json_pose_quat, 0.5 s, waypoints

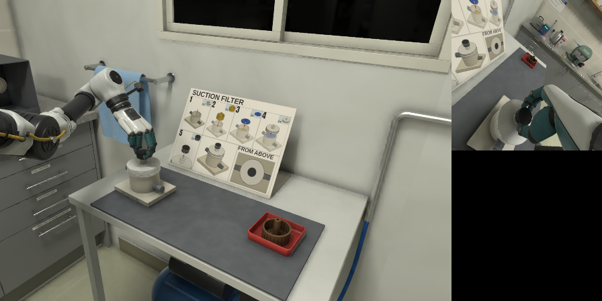R 573 -241 146, 0 0 -100, -36 -93 0, 29, tips 15 24 124, 24 68 125, 6 67 125, -10 43 56, -22 42 51. Base. Camera -234 -650 568, 89 17 -42, 20 -98 4
{"arm": {"position": [0.573, -0.241, 0.146], "rotation": [0.002, 0.983, -0.184, 0.000], "gripper": 0.029, "thumb": [0.015, 0.024, 0.124], "index": [0.024, 0.068, 0.125], "middle": [0.006, 0.067, 0.125], "ring": [-0.010, 0.043, 0.056], "little": [-0.022, 0.042, 0.051]}, "base": [0.000, 0.000, 0.000]}

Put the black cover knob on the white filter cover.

{"arm": {"position": [0.572, -0.240, 0.146], "rotation": [0.000, 0.994, 0.107, -0.001], "gripper": 0.039, "thumb": [0.015, 0.020, 0.124], "index": [0.024, 0.074, 0.125], "middle": [0.006, 0.074, 0.125], "ring": [-0.010, 0.041, 0.060], "little": [-0.022, 0.041, 0.055]}}
